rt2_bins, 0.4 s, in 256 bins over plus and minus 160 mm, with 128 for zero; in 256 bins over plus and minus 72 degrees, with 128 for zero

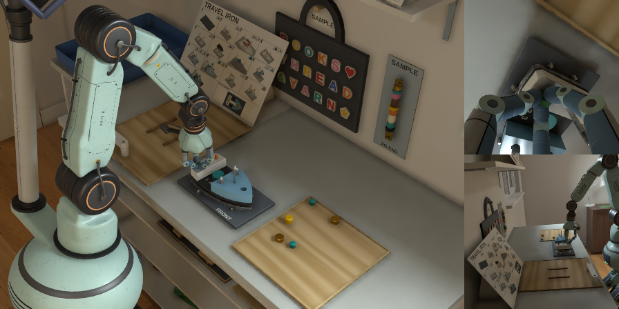R 322 28 89, 12 11 -99, 99 -2 12, 4, tips 0 -8 145, 10 6 146, -9 5 147. Base. Camera -560 -1107 1261, 52 58 -62, 75 -66 0

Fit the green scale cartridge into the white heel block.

0 128 128 128 128 128 128 239 128 125 129 134 130 130 122 131 130 128 128 128
